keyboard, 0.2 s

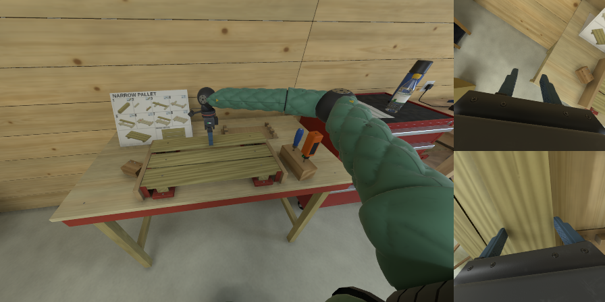R -85 455 660, 2 99 -14, -16 14 98, 95. L -716 250 247, -26 84 48, 88 0 48, 46. Base. Head -9 39. Camera 553, 0 63 77, 100 -1 0

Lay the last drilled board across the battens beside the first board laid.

R> a1 f3 w2 l1 x15
